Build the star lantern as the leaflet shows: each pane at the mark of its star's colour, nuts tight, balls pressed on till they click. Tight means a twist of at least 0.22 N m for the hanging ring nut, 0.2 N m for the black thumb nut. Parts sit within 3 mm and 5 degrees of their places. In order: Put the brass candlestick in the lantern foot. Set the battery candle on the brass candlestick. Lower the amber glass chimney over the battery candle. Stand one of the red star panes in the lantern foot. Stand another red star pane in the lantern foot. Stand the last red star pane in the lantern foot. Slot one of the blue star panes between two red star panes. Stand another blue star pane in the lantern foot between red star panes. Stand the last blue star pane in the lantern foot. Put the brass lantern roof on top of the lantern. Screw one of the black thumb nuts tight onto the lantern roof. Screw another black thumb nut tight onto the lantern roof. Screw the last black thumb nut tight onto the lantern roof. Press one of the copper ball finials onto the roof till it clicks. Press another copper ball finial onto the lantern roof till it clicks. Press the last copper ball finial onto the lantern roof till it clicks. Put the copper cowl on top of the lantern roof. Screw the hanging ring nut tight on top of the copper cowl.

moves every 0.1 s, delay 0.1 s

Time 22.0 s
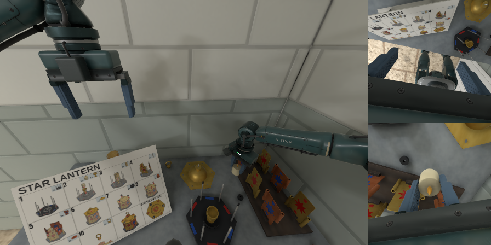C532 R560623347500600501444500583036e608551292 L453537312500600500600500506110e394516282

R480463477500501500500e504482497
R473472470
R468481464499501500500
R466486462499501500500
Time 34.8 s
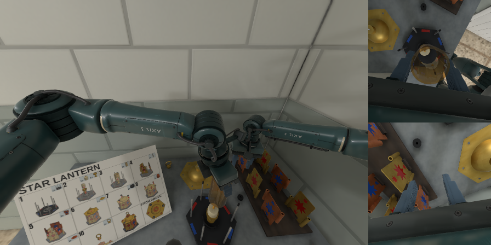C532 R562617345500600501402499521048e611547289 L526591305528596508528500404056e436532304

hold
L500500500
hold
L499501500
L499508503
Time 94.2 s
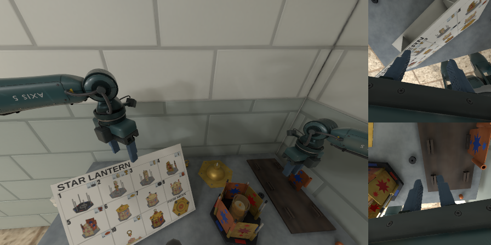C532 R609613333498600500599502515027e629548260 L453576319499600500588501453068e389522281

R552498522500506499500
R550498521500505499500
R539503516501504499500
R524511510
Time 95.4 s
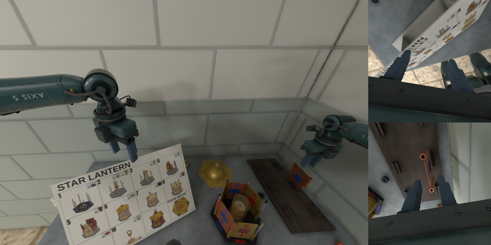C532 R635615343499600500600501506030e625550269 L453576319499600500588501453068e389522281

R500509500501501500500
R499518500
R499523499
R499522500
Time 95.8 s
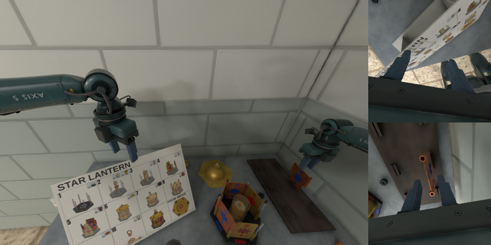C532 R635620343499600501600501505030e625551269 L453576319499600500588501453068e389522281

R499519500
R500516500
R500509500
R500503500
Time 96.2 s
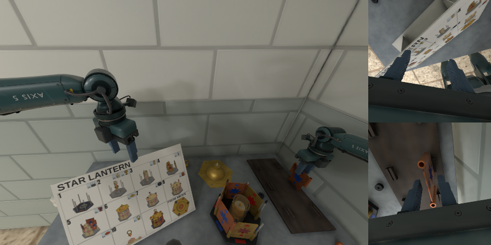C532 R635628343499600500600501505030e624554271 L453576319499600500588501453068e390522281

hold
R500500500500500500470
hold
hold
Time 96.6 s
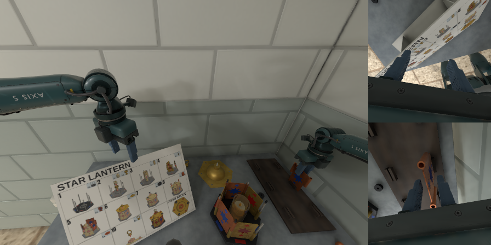C532 R635629343499600501600501505023e624554271 L453576319499600500588501453068e390522281

hold
hold
hold
hold
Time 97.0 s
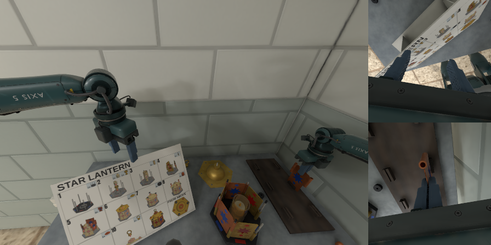C532 R635628343500600501600500505001e624554271 L453576319499600500588501453068e389522281

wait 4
R499500500
hold
hold
R499490500
R497480499500501500500
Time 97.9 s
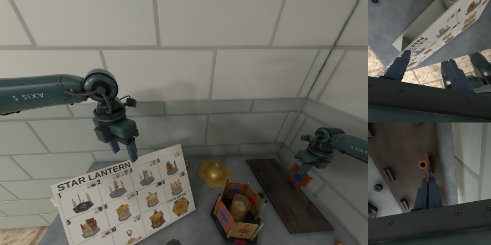C532 R635628343500600500600500505001e624554271 L453576319499600500588501453068e389522281

R487474492501504500500
R474473484500507501500
R466474477500510501500
R461476475500511501500
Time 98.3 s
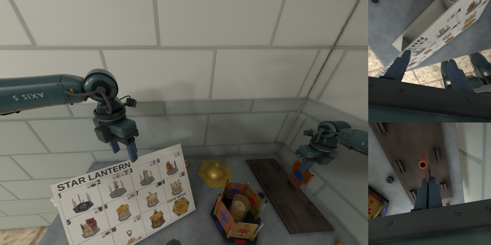C532 R627617339500600501600500498001e627550265 L453576319499600500588501453068e389522281

R458477473500512501500
R458477473499512500500
R458477473499512500500
R458477473500512501500
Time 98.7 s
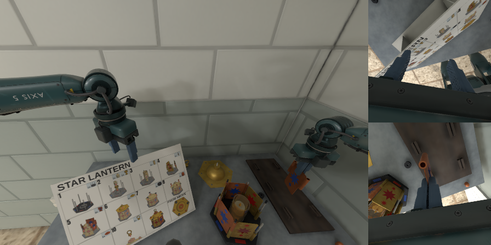C532 R609607327500600501598500481001e631547255 L453576319499600500588501453068e389522281

R458477473500512501500
R458477473499512501500
R457477474499513501500
R458478474499513500500
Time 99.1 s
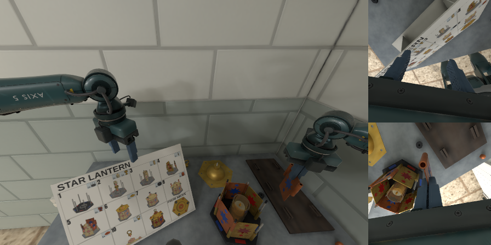C532 R591598316499600501593501464001e632546251 L453576319499600500588501453068e390522281

R458477473500512500500
R458477473500512500500e497494513 Le500500500
R460479475499512501500e494492518
R464483478499510501500
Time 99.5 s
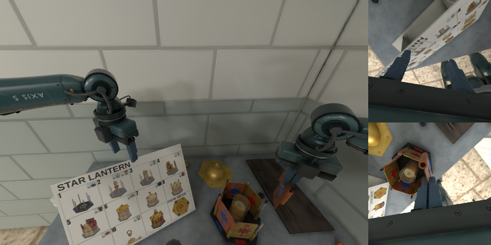C532 R573588304500600502585501447001e631544255 L453576319499600500588501453068e389522281

R476498485499506500500
R489510494500503500500
R497510498
hold
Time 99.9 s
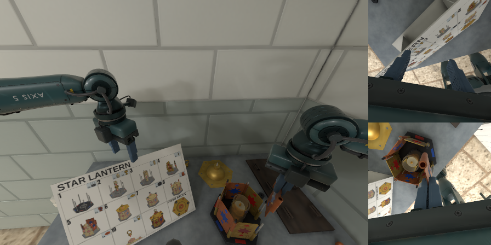C532 R565588299500600501580501441001e629543261 L453576319499600500588501453068e390522281

R500500500
hold
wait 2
R502509500499500500500
R503519501
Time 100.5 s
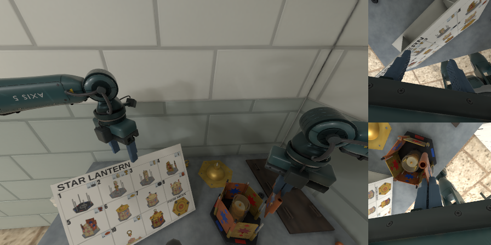C532 R565589299500600501580501441001e629544260 L453576319499600500588501453068e389522280

R502528501
R501532500
R500528499
R500519500500500501500
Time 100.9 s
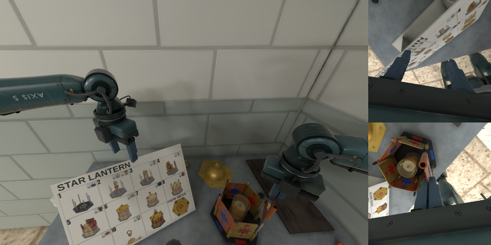C532 R566600300500600500580500441001e629546259 L453576319499600500588501453068e389522280

R499509500
R500502500
hold
R500499500
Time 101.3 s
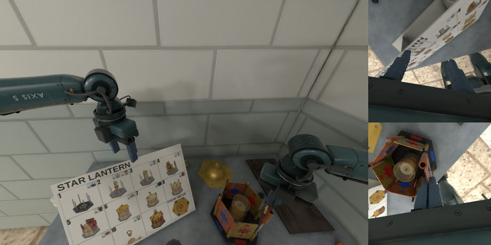C532 R566606300499600500580501440001e630547259 L453576319499600500588501453068e389522281

R500500500
R500502500500500499500
R500503501
R500504501
R500505500
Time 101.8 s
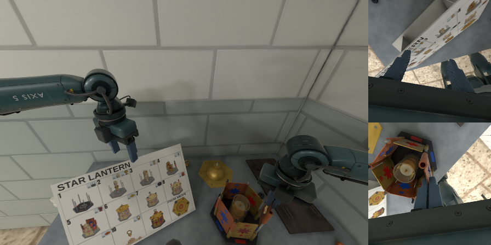C532 R566607300500600500580500440001e629548260 L453576319499600500588501453068e389522280

R500505499
R500504500
R500504500
R500505500
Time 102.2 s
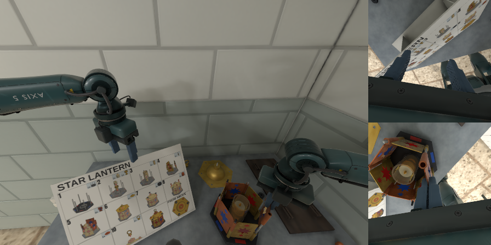C532 R566609300500600500580500440001e629548260 L453576319499600500588501453068e389522281

R500505500
R500504500
hold
hold
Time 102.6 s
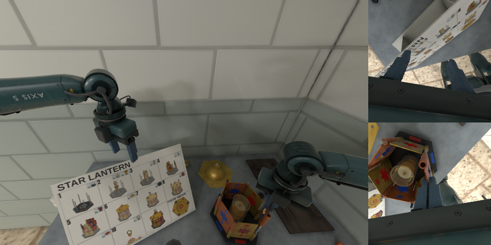C532 R566611300500600500580500441001e629549260 L453576319499600500588501453068e389522281

hold
R500511500
R500523500
R500529500
R500529500501500500500
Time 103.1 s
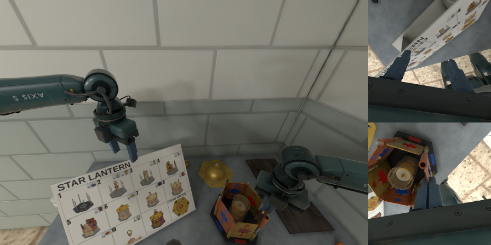C532 R566616300500600500580500440001e629550261 L453576319499600500588501453068e389522281

R500524499
R500516499
R500507500
hold
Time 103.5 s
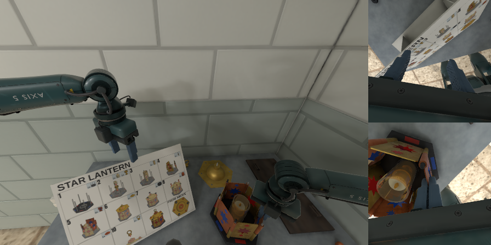C532 R566627300500600501580500440001e628553262 L453576319499600500588501453068e389522281

hold
hold
R500500500500499500517
hold
hold
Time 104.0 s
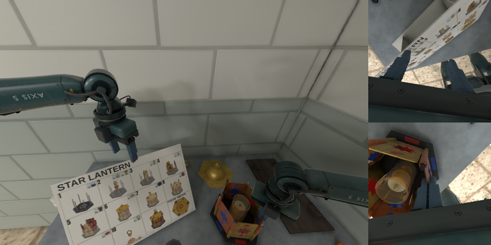C532 R566627300500600501581500441005e628553262 L453576319499600500588501453068e389522281

hold
R500494500
R500483500
R499472504e501490500
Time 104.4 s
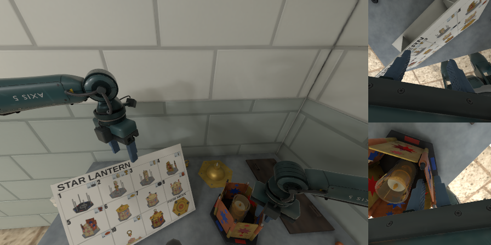C532 R566626300500600501581500441018e628553262 L453576319499600500588501453068e389522280

R496463513e498488508
R492465526500500500507
R487477540
R483490549499499499510
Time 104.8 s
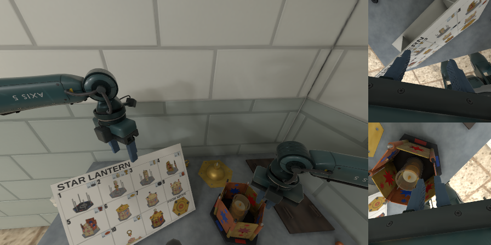C532 R564612306500600501581501441021e627549265 L453576319499600500588501453068e390522281

R482497552
R482500554500499500505
R482501554501498500500
R482501554501498500506
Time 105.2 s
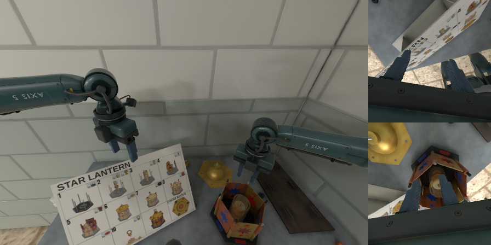C532 R556609328500600500582500442036e617550283 L453576319499600500588501453068e390522280

R482501554
R483504553501499500505e464499530
R484509551
R487519542
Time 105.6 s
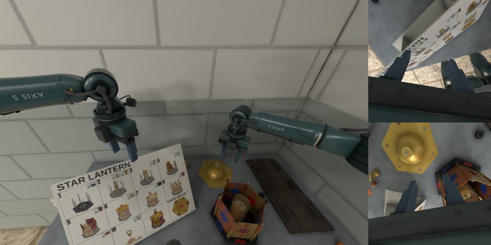C532 R548609351500600499583500444047e602551297 L453575319499600500588501453068e390522280

R490533529501499499500
R495537517
R499532508
R501521502501500500504
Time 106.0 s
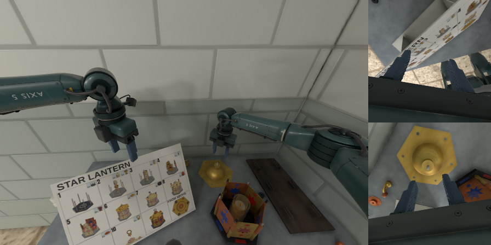C532 R544620364500600499584499445047e589555305 L453575319499600500588501453068e390522280

hold
R501502500
R501500500501500500497
hold
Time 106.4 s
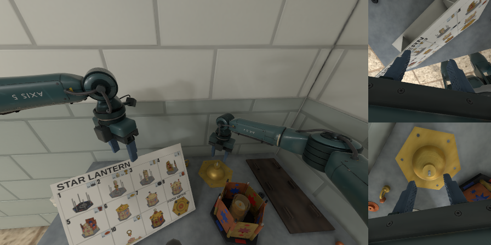C532 R544626365500600500584500445051e588558305 L453575319499600500588501453068e390522281

hold
hold
R498509500
R498517499
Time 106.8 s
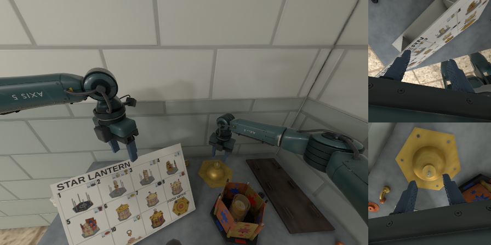C532 R544626365500600501583500445048e588558305 L453575319499600500588501453068e390522280

R498522499
R499522500500501501500
R499521500
R500519500500500500500
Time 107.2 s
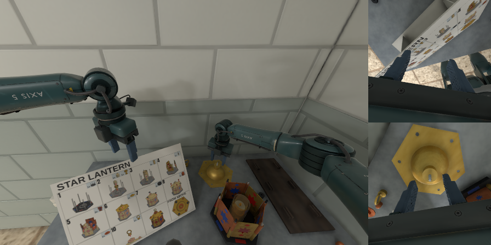C532 R543634364500600501583500445048e586562304 L453575319499600500588501453068e390522280

R500517500
R500514500
R500508500
R500502500
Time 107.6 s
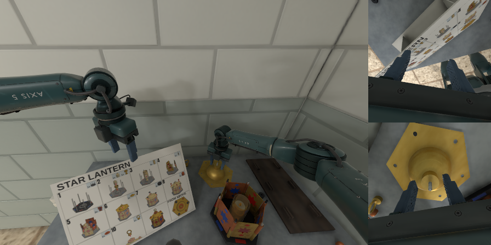C532 R543642364500600500583500445048e584566304 L453575319499600500588501453068e390522280

hold
R500500500500500500474
R500500500
hold
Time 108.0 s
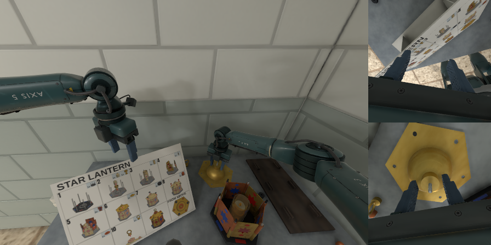C532 R543643364500600500583500445041e584566304 L453575319499600500588501453068e390522280

hold
hold
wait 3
R499489500
R499477500
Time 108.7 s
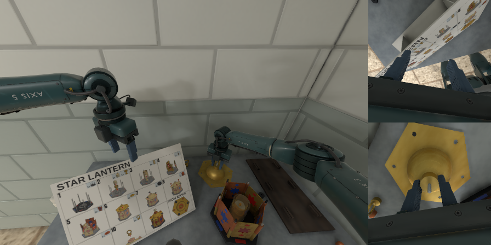C532 R543642364500600500583500445031e584566304 L453575319499600500588501453068e389522280

R500462501
R500452500
R501448501
R500449500
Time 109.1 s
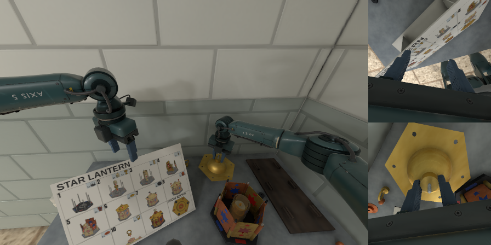C532 R543626364500600500583500445031e587560304 L453575319499600500588501453068e389522280

R499450499
R497449496500501500500
R494453488500503500500
R489459478500505500500
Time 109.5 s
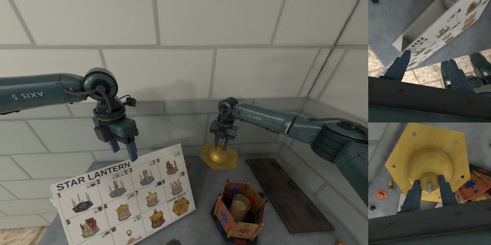C532 R542605363500600500583500444031e590550304 L453575319499600500588501453068e390522280

R482471466500507500500
R478484457500508500500e510492495
R476495453500509500500e508496496
R478501458500508500500e505499497
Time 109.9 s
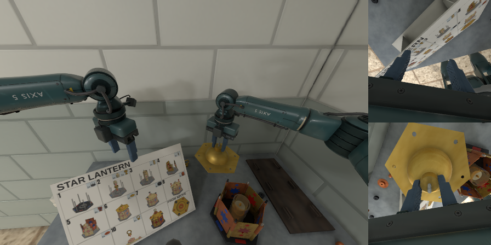C532 R534595347500600501576500435031e594545302 L453575319499600500588501453068e390522280

R486509473499505500500
R494515489
R498511497
R500503499
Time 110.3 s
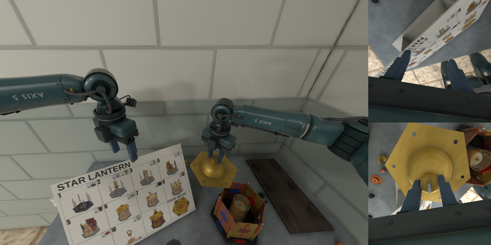C532 R529600338500600500572500431031e595547302 L453576319499600500588501453068e389522280

hold
R500498500
R501498499
R506499492
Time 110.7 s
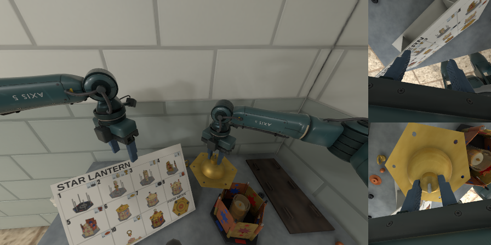C532 R529600338500600500572500431031e596547302 L453576319499600500588501453068e389522280

R512499483
R519499473500501500500
R524499468
R526499466
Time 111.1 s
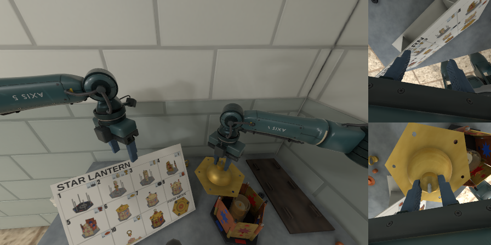C532 R536600329500600501571500430031e602547297 L453576319499600500588501453068e389522280

R526499465500500501500
R525499465
R523500468
R517504476
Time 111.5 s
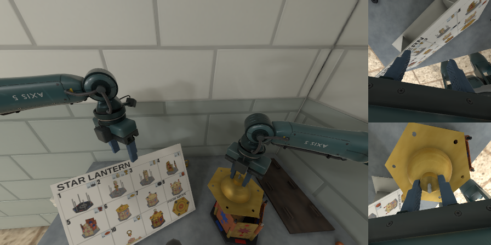C532 R547601314499600501571501430031e615548285 L453576319499600500588501453068e389522280

R510507486
R505505493
R501501498
hold
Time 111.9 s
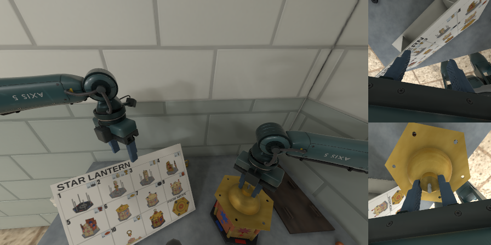C532 R551604309500600501571501430031e620549278 L453576319499600500588501453068e389522280

hold
hold
R500500500
R501503500499500500500
R501504500
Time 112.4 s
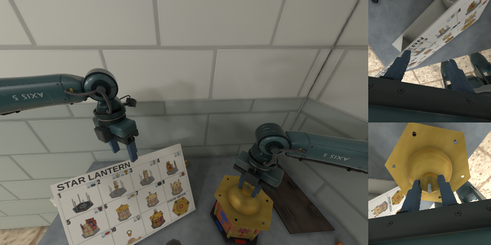C532 R551604309500600501571501430031e620549278 L453576319499600500588501453068e389522280

R500504500
R500506500
R500498500
hold
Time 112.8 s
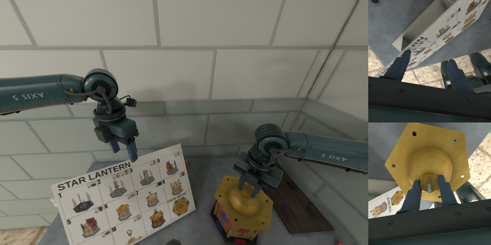C532 R551605310500600500572500430031e620549279 L453576319499600500588501453068e390522281

hold
hold
hold
hold
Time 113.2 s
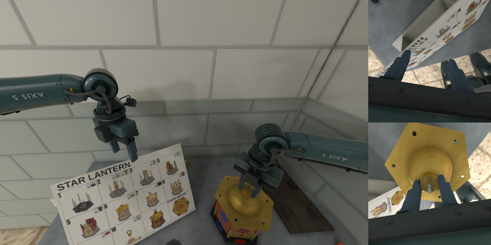C532 R551605309500600500571500430031e620549278 L453576319499600500588501453068e389522281

R500496500
R500494500
hold
hold
hold
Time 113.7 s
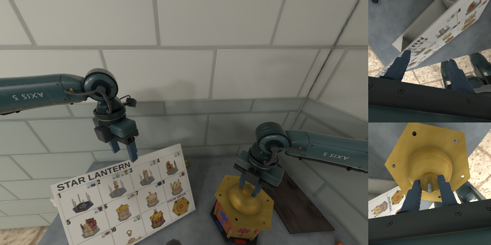C532 R551604309500600500571500430031e620549278 L453576319499600500588501453068e389522280

R501499500
R502500502501499499500
R501502502
R500503501
R500503500
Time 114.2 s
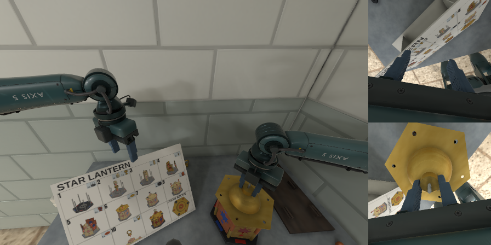C532 R552604310501600501572500431031e620549278 L453576319499600500588501453068e389522280

R500503500
R500503500
R500503500
R500503500
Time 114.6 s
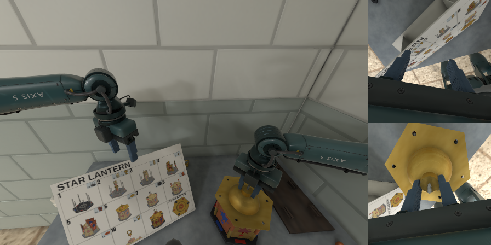C532 R552607310500600501572500431031e620550278 L453576319499600500588501453068e389522280

R500503500
R500503500
R500503499
R500502499
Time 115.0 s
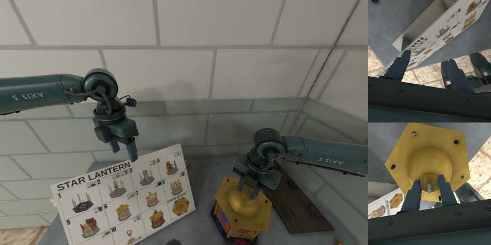C532 R552609310500600501572500431031e620551278 L453576319499600500588501453068e389522280

hold
hold
R500498500
hold
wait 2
